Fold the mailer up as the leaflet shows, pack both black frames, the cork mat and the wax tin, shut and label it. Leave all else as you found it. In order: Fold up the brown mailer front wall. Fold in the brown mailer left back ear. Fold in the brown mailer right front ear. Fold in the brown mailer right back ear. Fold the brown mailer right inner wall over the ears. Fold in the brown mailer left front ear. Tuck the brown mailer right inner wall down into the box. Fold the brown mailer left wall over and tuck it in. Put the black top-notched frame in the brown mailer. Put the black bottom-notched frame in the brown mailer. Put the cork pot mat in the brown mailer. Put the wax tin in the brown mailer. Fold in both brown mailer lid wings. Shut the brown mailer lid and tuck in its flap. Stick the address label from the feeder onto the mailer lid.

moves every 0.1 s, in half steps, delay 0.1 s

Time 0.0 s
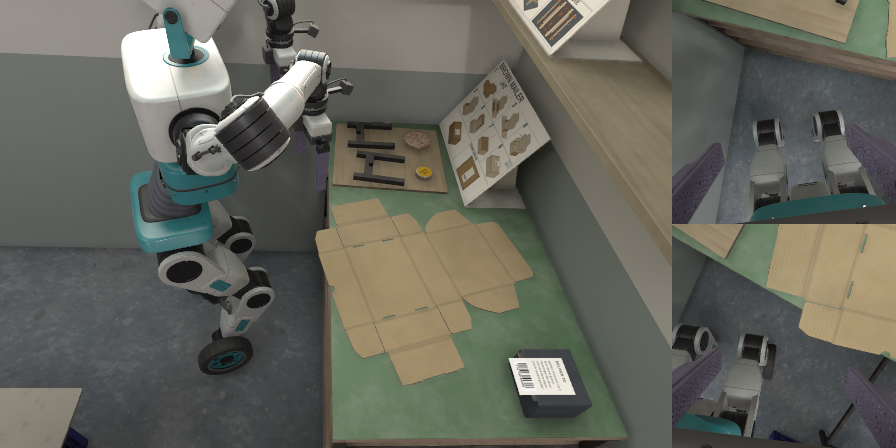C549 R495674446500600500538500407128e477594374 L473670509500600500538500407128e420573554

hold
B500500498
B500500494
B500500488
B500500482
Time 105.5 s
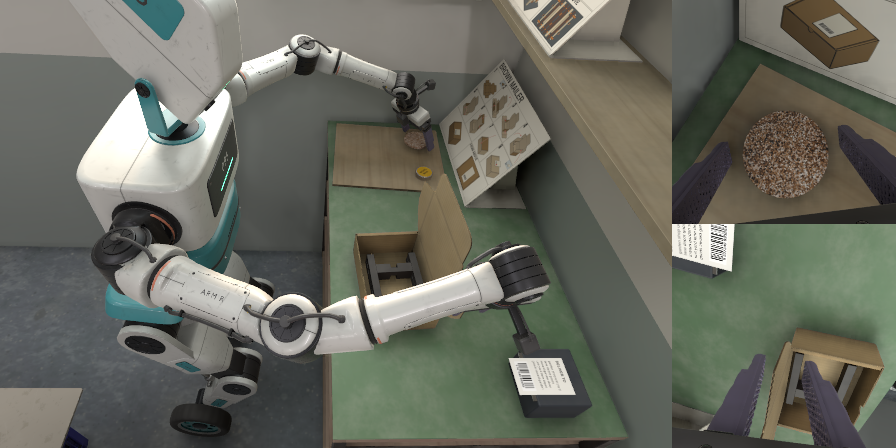C549 R573672352510593536402515491040e496634319 L585720545538588528558500419113e486642529

hold
L500500500500500500460
L500500500500500500460
L500500500500500500460
hold
L500500500500500500460
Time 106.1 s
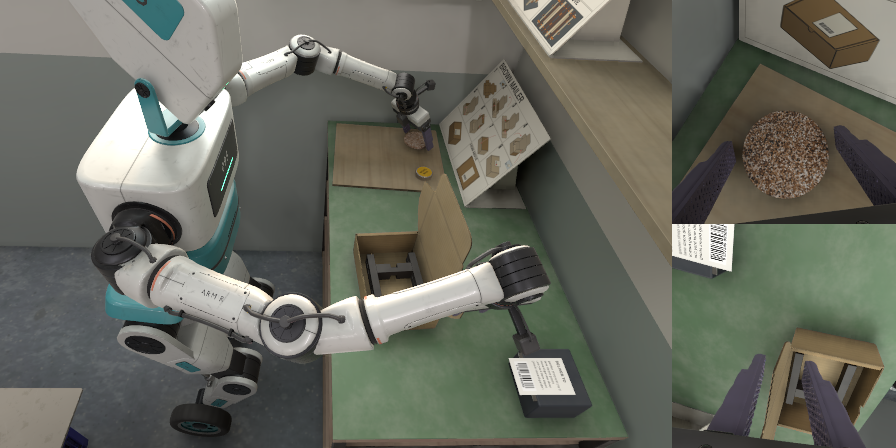C549 R573672352510593536402515491040e496634319 L585720545539588528558500419087e486642529

L500500500500500500490
L500496500500500500490
L500478500500500500490
L500458500
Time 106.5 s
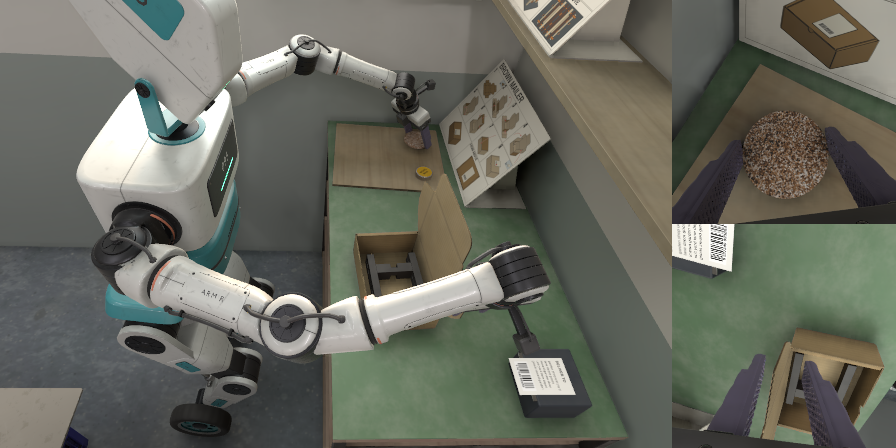C549 R573672352510593536402515491040e496634319 L585718545539588528558500419086e486642529

L498436497
L496424490
L490432476e491464505
L481448458501498502500
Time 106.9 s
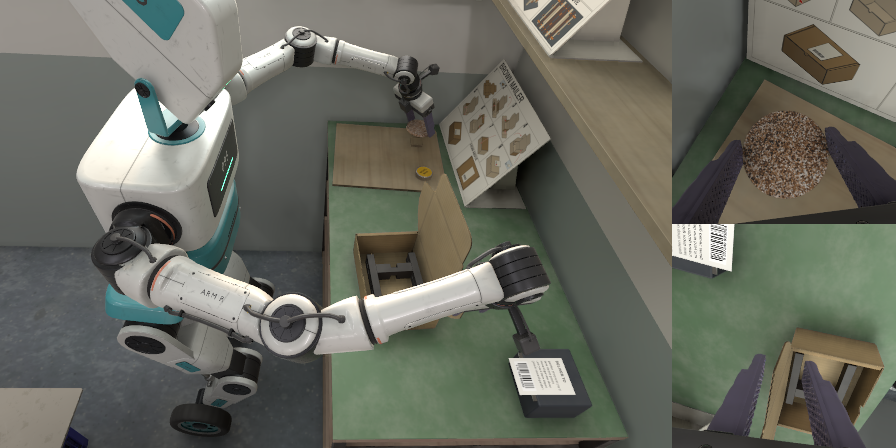C549 R573672352510593536402515491040e496634319 L584703542539588528558500419086e483635530

L467468431
L457484407498498501500
L453496393498496501500
L449500386
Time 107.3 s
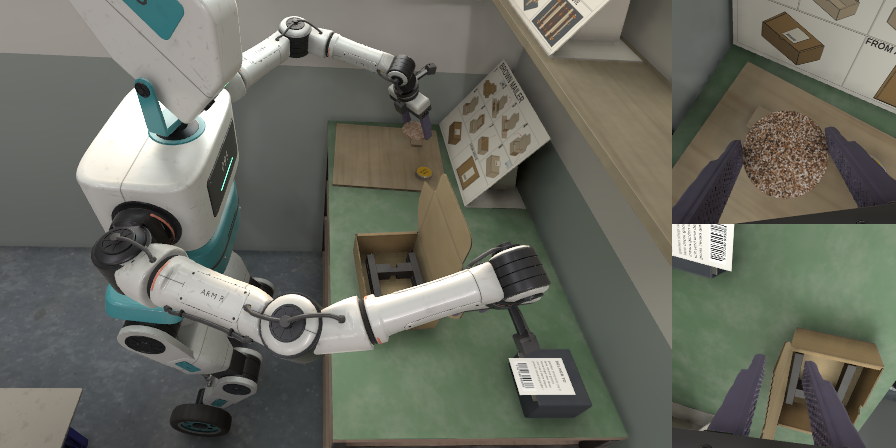C549 R573672352510593536402515491040e496634319 L575699524538588529560500420086e480631532

L449502381
L449500381498498501500
L449502381e527482472
L447502382498498501500e534480463
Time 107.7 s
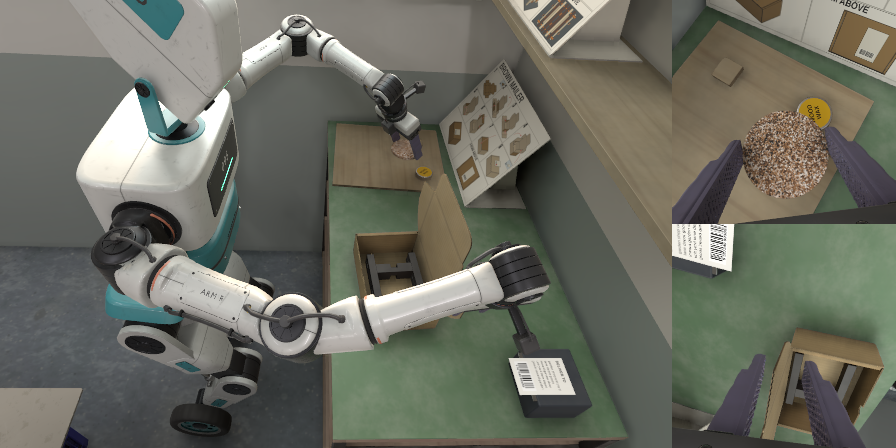C549 R573672352510593536402515491040e496634319 L564699498538588529561500421086e484629529

L447502382e540484454
L449502381500498500500e546484444
L447504382499496503500
L447502382
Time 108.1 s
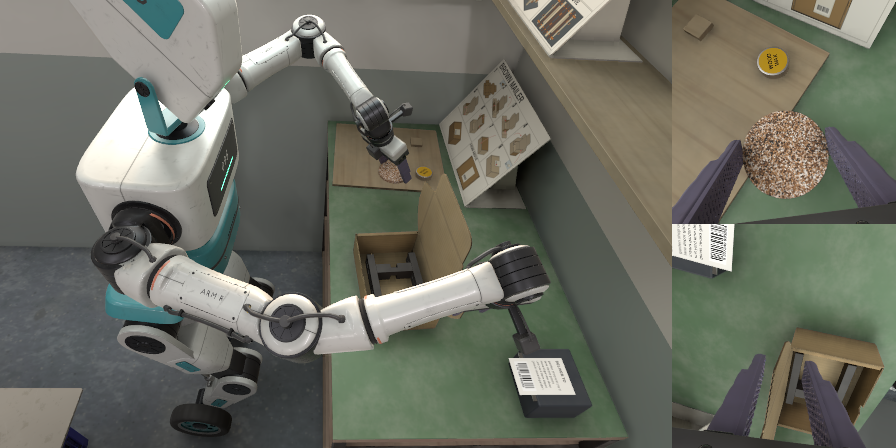C549 R573672352510593536402515491040e496633319 L552699472537588530563500422086e493625517

L453500381498498501500
L459502380500498500500
L472502377500498500500
L484500374
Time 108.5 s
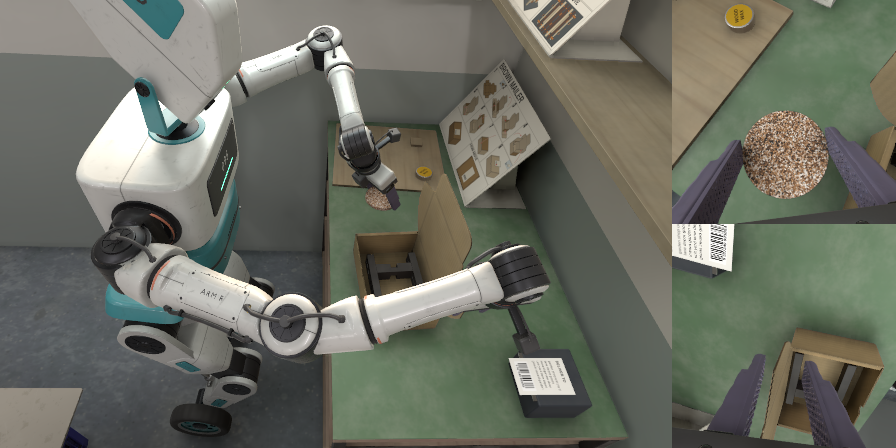C549 R573672352510593536402515491040e496633319 L544699445536588531564501424086e504624496

L500502373498498501500
L514502374
L522502383
L524500397
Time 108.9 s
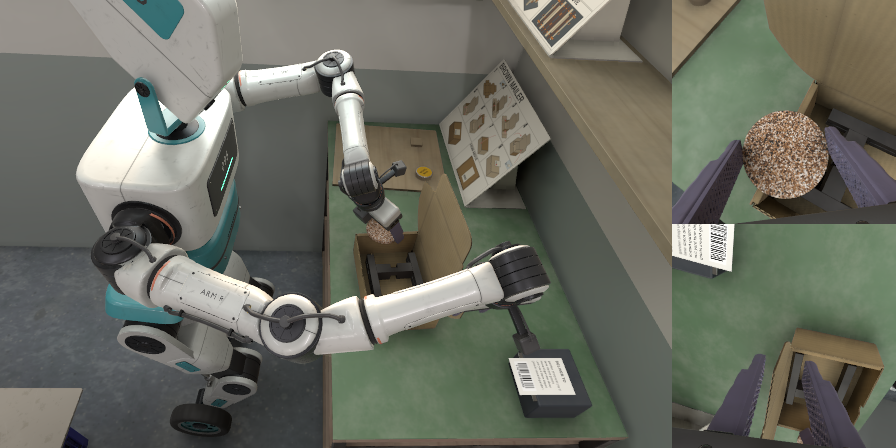C549 R573672352510593536402515491040e496633319 L546699418535588532566501425086e508626469

L520500422
L514500447499500498500
L509498476
hold
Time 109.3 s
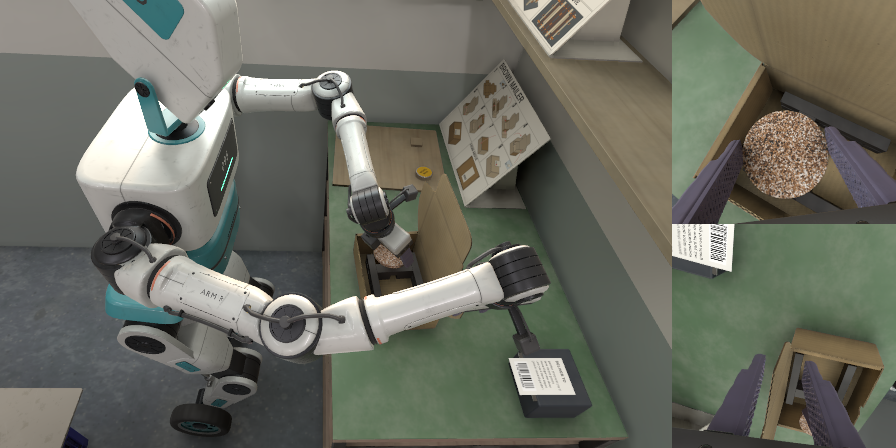C549 R573672352510593536402515491040e496633319 L548699405535588532566501425086e507628456

L503500501
hold
L500500500
L498504501
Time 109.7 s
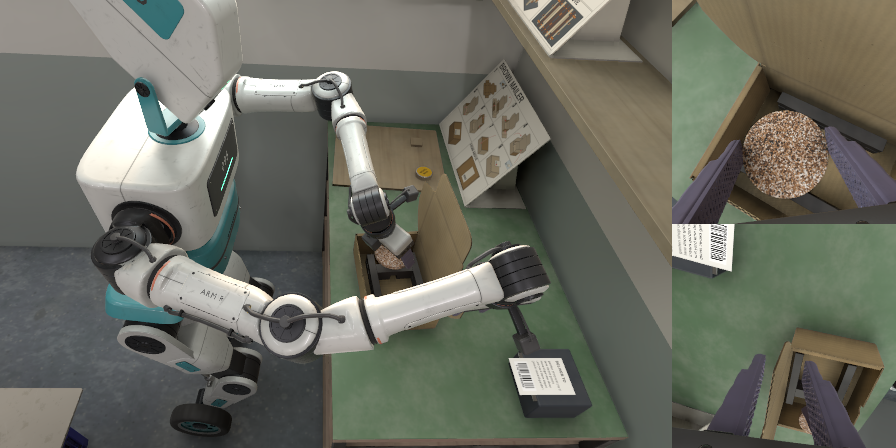C549 R573672352510593536402515491040e496633319 L549699405535588531566500425086e507628456

L501520502
L501540502
L500554500
L499556498497500499500
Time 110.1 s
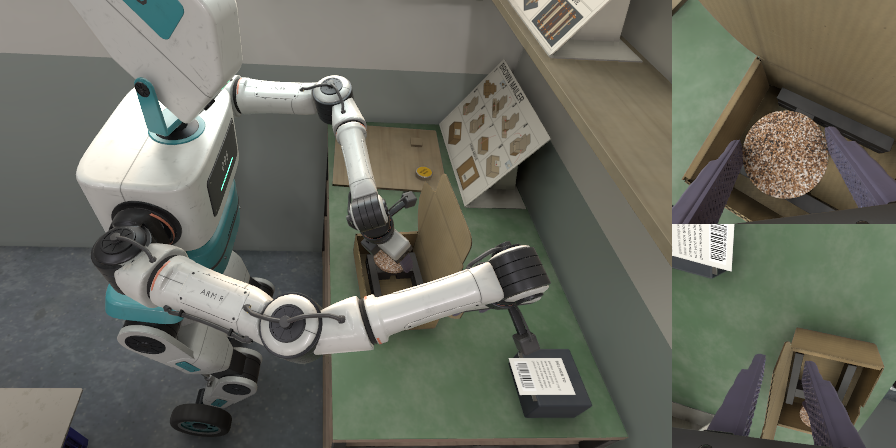C549 R573672352510593536402515491040e496634319 L549707406535588531566501425086e508632456

L500550500
L500538500500500500516
L500520500
L500506500
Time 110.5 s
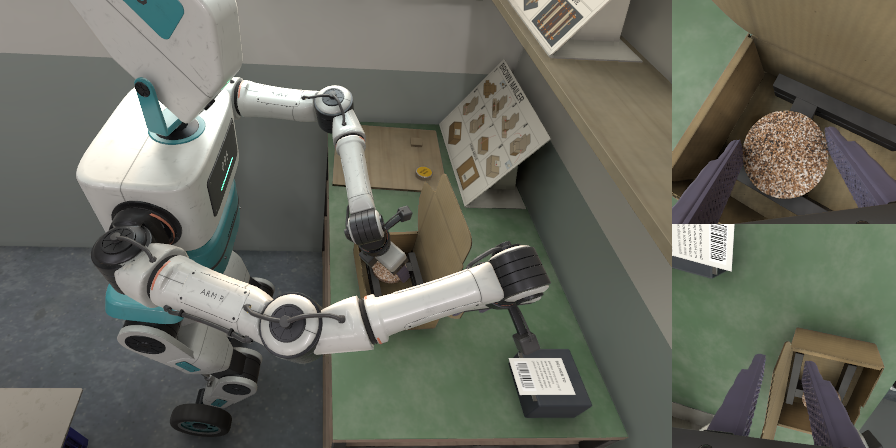C549 R573672352510593536402515491040e496633319 L549715406535588531566500425086e508637455

hold
hold
hold
L500482500
L500462500
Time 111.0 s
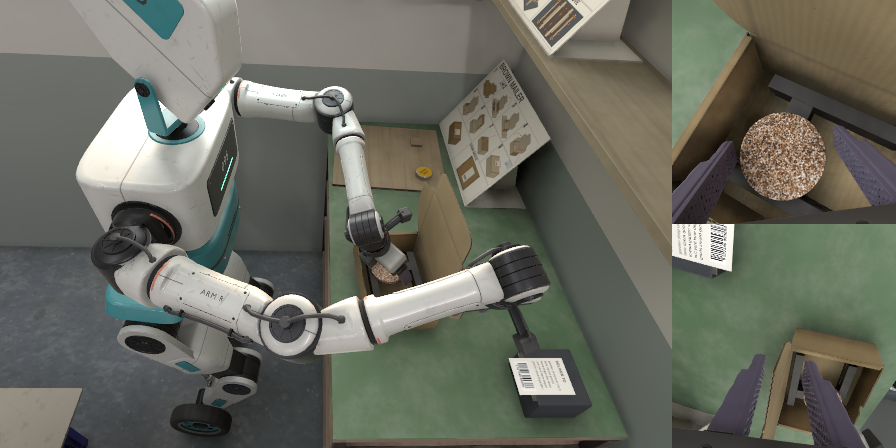C549 R573672352510593536402515491040e496634319 L548715406535588531566500425102e508636456

L500440500
L500432504
L498442515498500501500
L493464530498502501500
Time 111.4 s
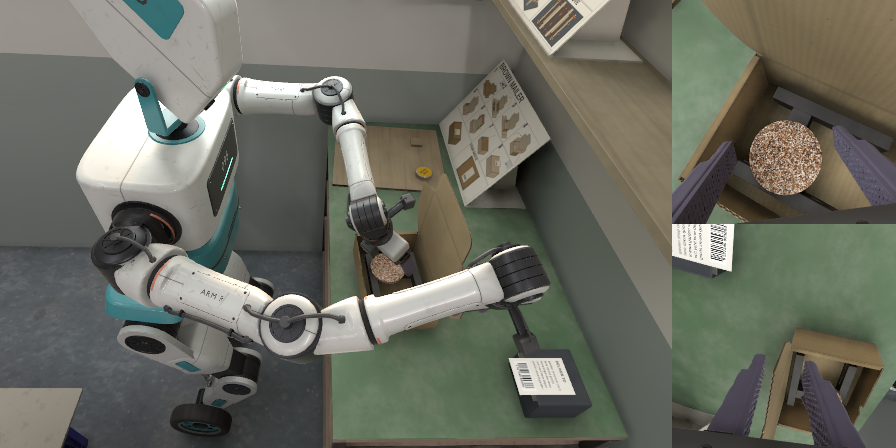C549 R573672352510593536402515491040e496634319 L548702406535588530566500425102e508629459

L487484552498502504500
L485498575498502504500
L481506596497502507500
L481510610495502508495
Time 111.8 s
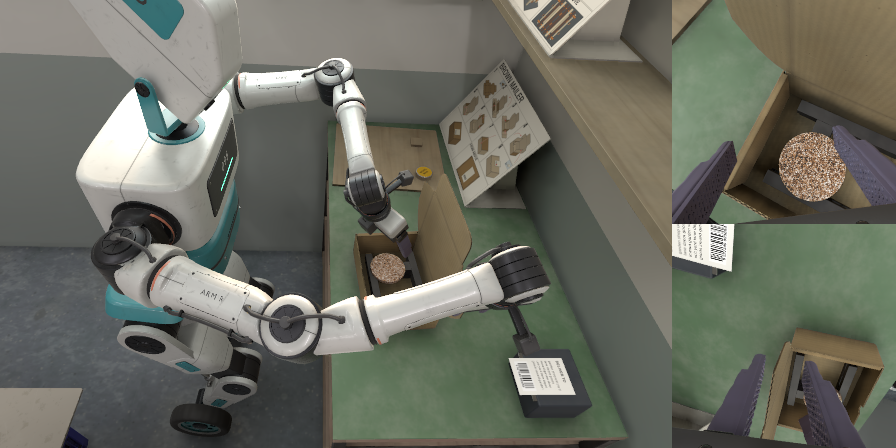C549 R573672352510593536402515491040e496634319 L545699420534590528564499423102e508626477

L492510617495502508500
L506510618495502508491e469496615
L523510615497502507500e465502601
L541508609497502507495
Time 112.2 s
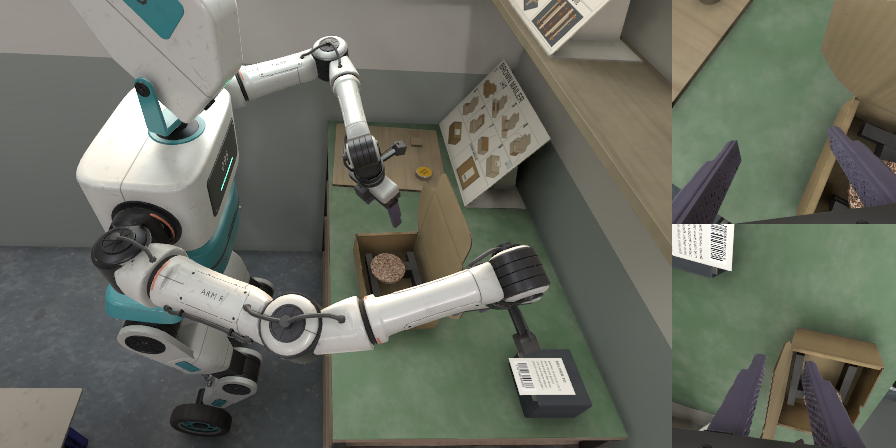C549 R573672352510593536402515491040e496634319 L545701445530593523563499422093e502626503

L556508604497502507500
L565508599497502507496
L568508597499502505500
L572506594498502504497
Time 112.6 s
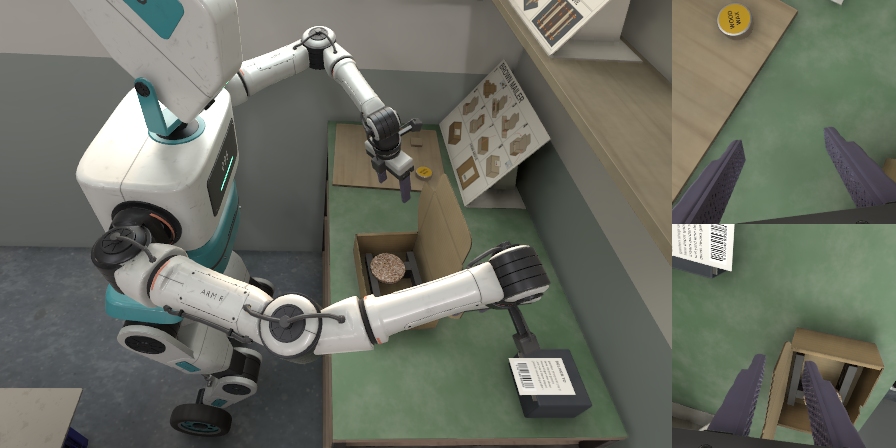C549 R573672352510593536402515491040e496634319 L557703468525595520561500421084e496630515

L572506594498502504500
L570506596498502504500
L566506589497502502500
L557506578497502502500
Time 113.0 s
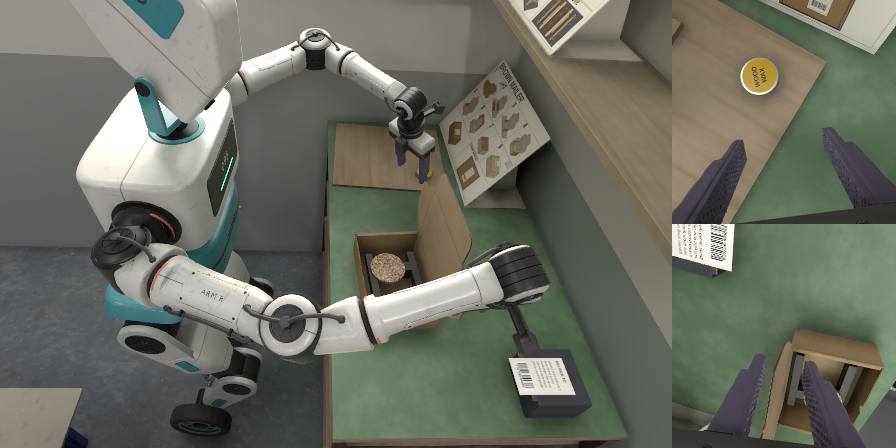C549 R573672352510593536402515491040e496634319 L573704489522596517560500420081e495634518

L545504559498502501500
L530502538500502500497
L516500518
L506500506502500499497
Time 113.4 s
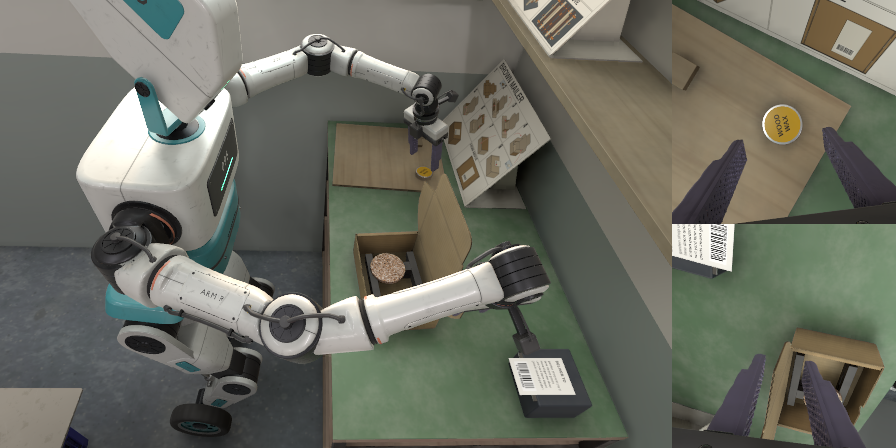C549 R573672352510593536402515491040e496633319 L581705501521597515559500419081e496636516

L502500499
L501500497500500500500
hold
hold
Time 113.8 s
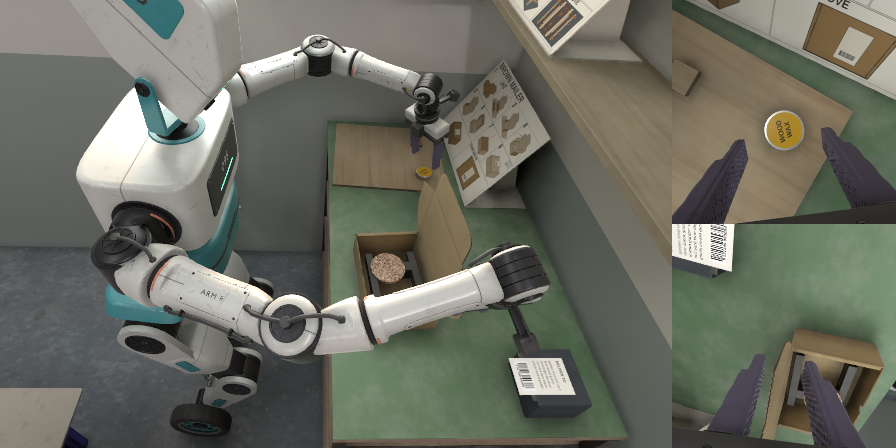C549 R573672352510593536402515491040e496633319 L582705501521597515559500419078e497636515

L505520504
L511540507
L514558512
L516562511
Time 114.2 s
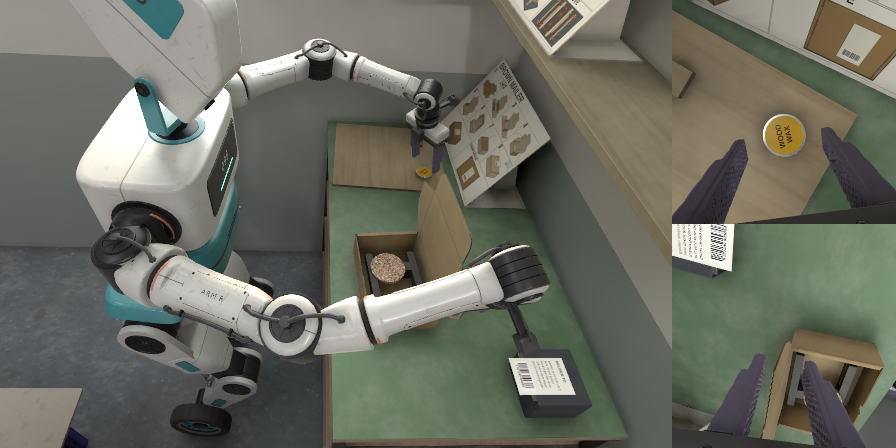C549 R573672352510593536402515491040e496633319 L584713502521597515559500419078e498639514

L513556511
L511542507
L505522504
L501506502
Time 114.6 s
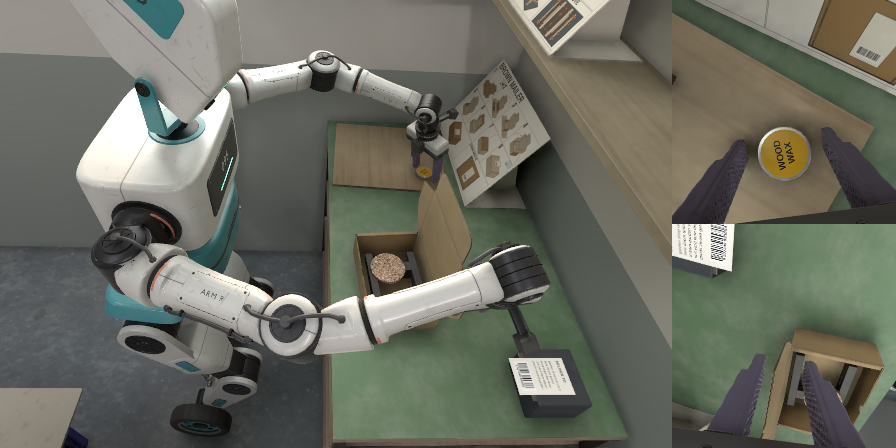C549 R573672352510593536402515491040e496633319 L586722504521597515559500419078e500644511

hold
L500500500
L500500500500500500460
L500500500500500500460
L500500500500500500460
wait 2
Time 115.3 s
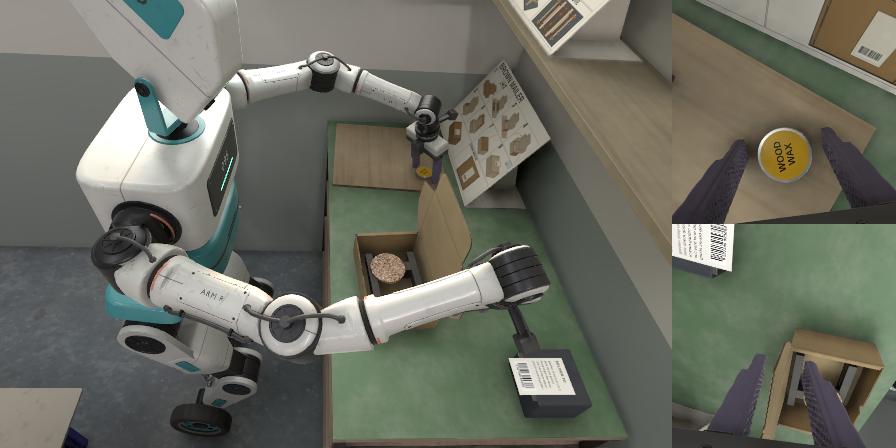C549 R573672352510593536402515491040e496633319 L586723504521597515559500419070e500644511

L500500500500500500460
L500500500500500500490
L500500500500500500490
L500496500500500500490
L500480500
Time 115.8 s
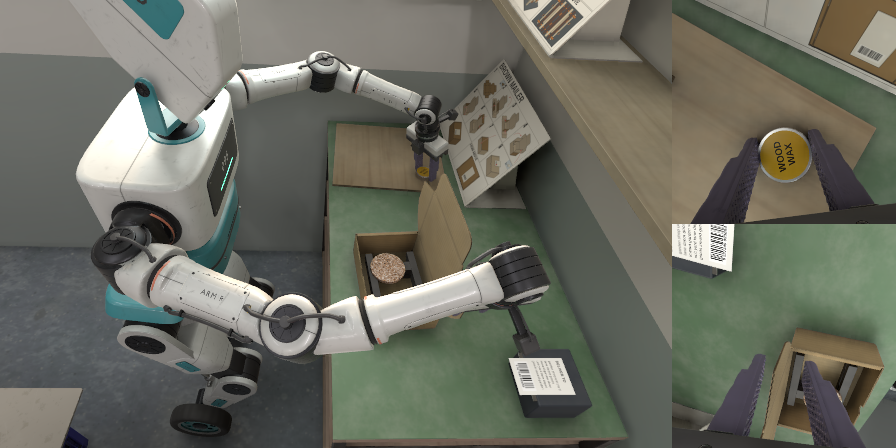C549 R573672352510593536402515491040e496633319 L586722504521597515559500419052e500644511

L500458500
L499434498
L498418497e495456503
L489424486
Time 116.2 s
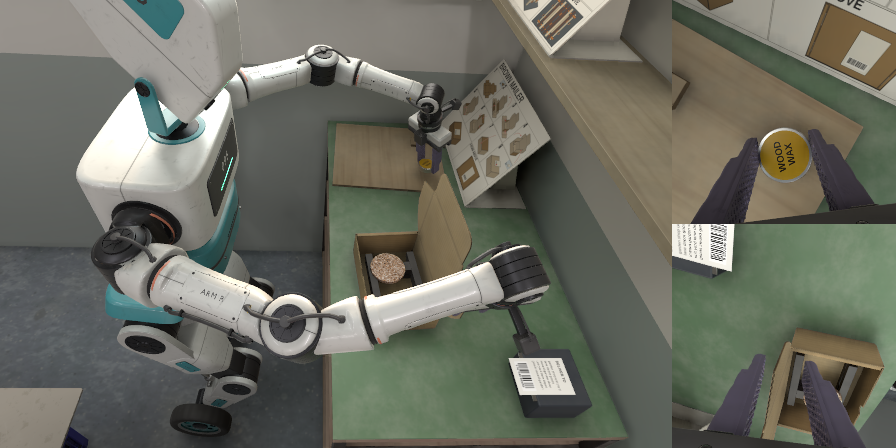C549 R573672352510593536402515491040e496634319 L586709503521596515559500419052e499638512

L478438471
L461458451500498500500
L448474434
L436488417501498502500
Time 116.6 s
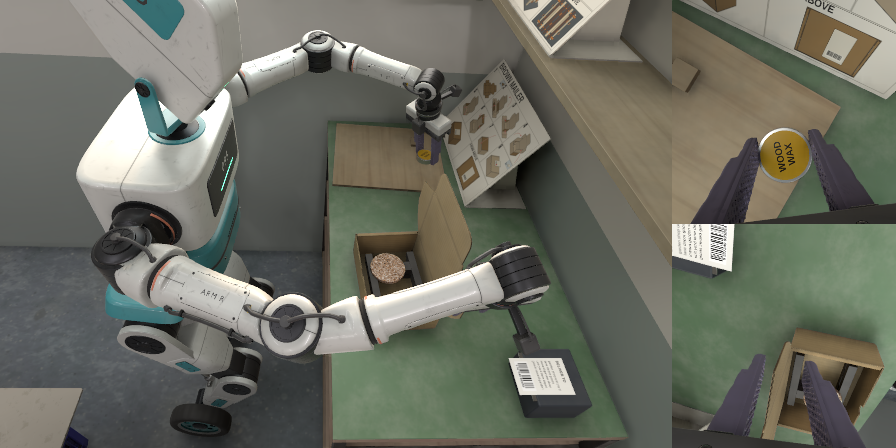C549 R573672352510593536402515491040e496634319 L578699493522596516559500420052e496631516

L428498406499496503500
L423502401
L423502401498498501500
L423502401498498501500e511486479
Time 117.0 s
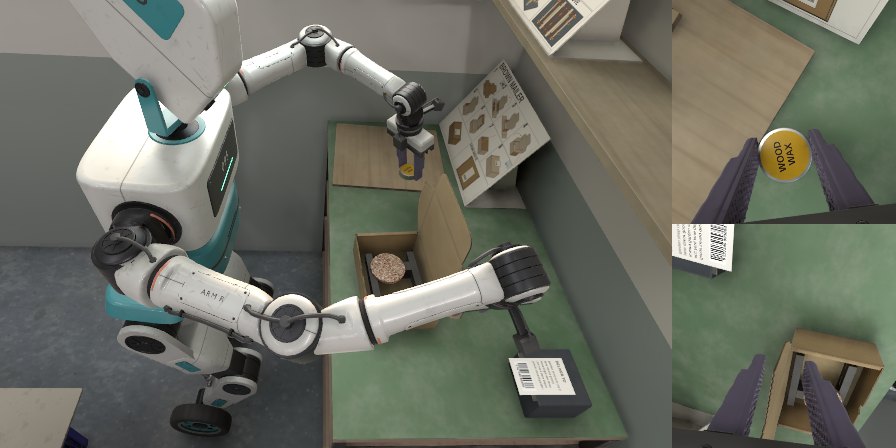C549 R573672352510593536402515491040e496634319 L562699472521596516561500421052e495629516

L424502399499496503500e519484465
L429502396e525486452
L439502392498498501500
L456502386498498501500
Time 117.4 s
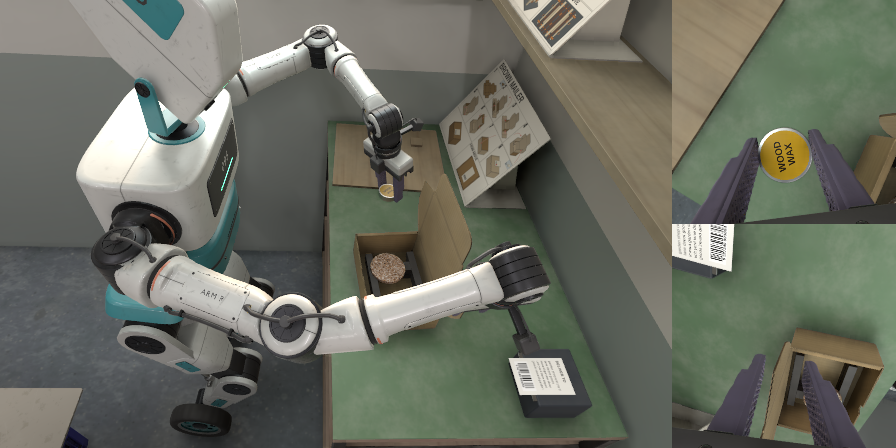C549 R573672352510593536402515491040e496634319 L546699450521596517563500422052e500626506

L474500380498496501500
L496500378
L511502381500498500500
L518502388
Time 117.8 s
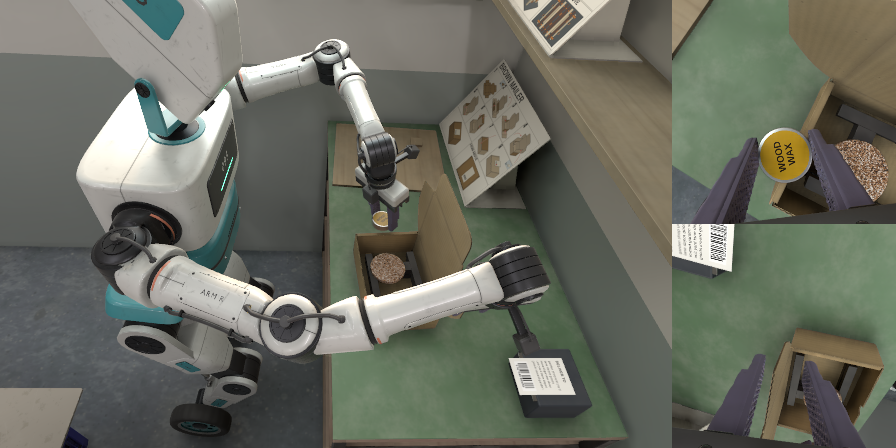C549 R573672352510593536402515491040e496634319 L544699423519597518565501424052e508626482

L522500402
L521500426497500499500
L515500451
L509500476
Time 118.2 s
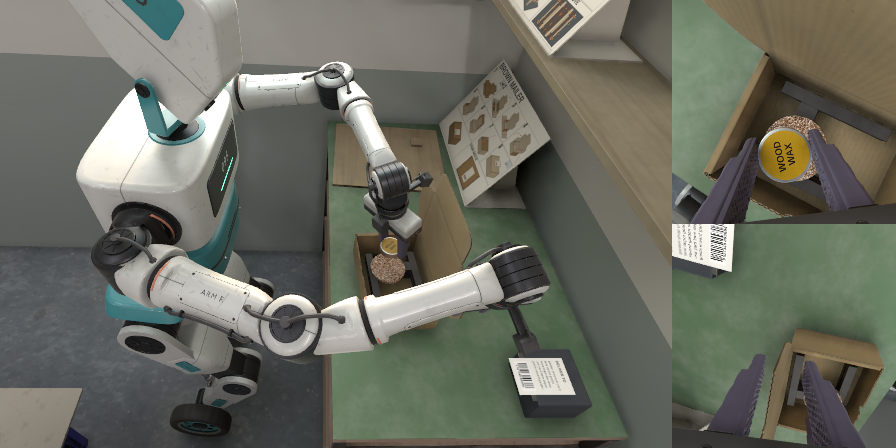C549 R573672352510593536402515491040e496634319 L548699406519597518566501424052e508628464

L503500493499500498500
hold
hold
L500518500
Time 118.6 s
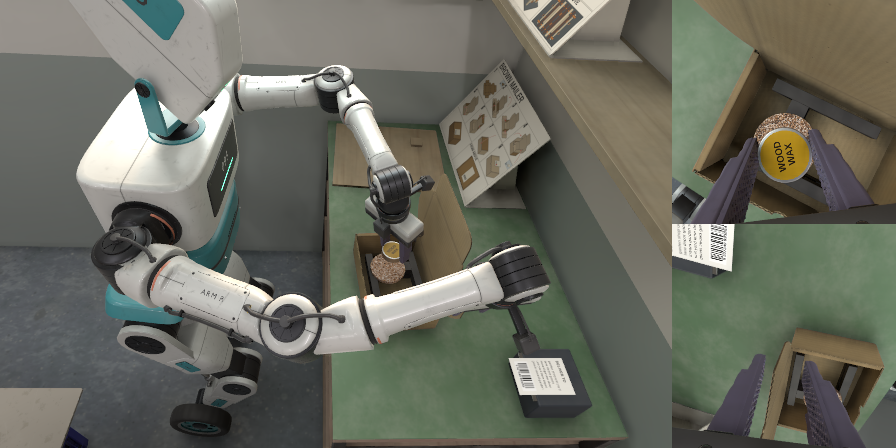C549 R573672352510593536402515491040e496634319 L548699406519597517566500424052e508628464

L500536500
L500548500
L500548500
L500544500
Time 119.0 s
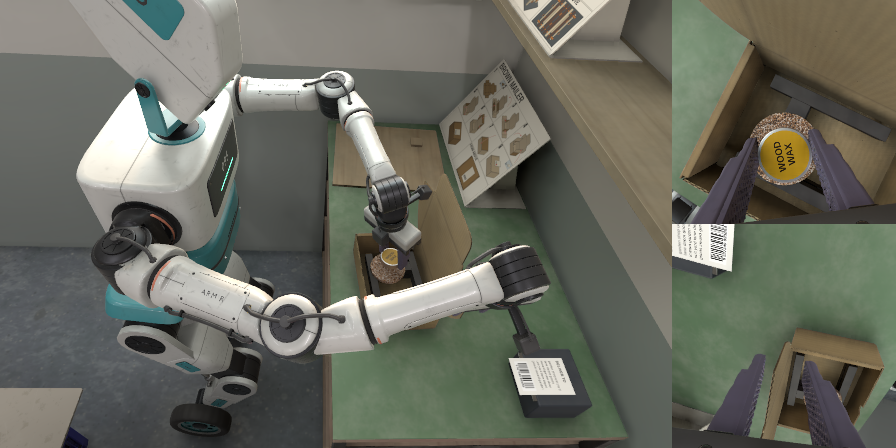C549 R573672352510593536402515491040e496634319 L548709405519597517566500424052e509633463

L500534500498500501516
L500520500
hold
hold
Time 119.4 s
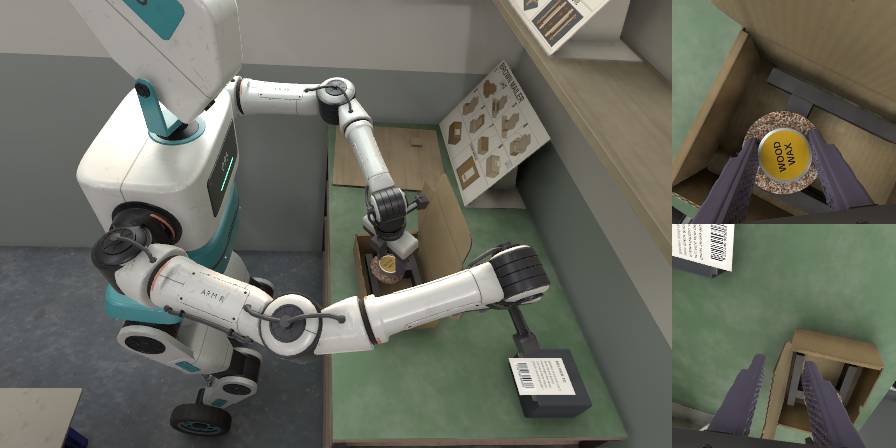C549 R573672352510593536402515491040e496634319 L548714405519597517566500425062e509636463

hold
hold
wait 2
L500480500
L500456500
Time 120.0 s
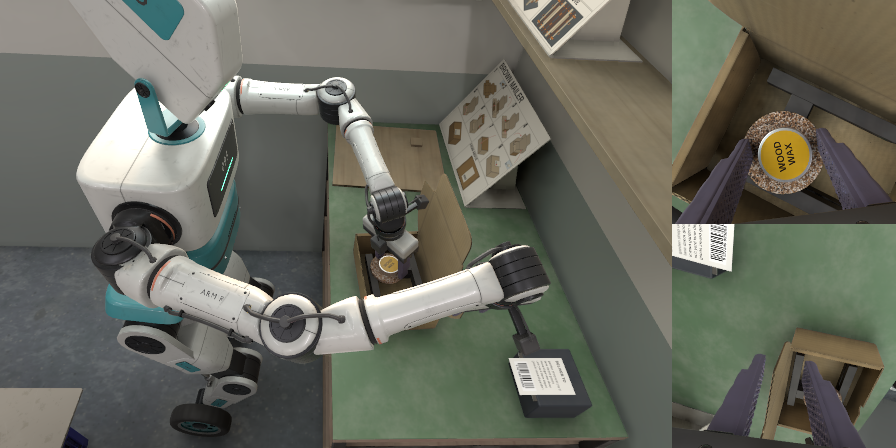C549 R573672352510593536402515491040e496634319 L548712405519597516566500424068e509635464

L499434505500496500500
L497422511497490502500
L495422526490476504500
L490428546484460505500e494462560
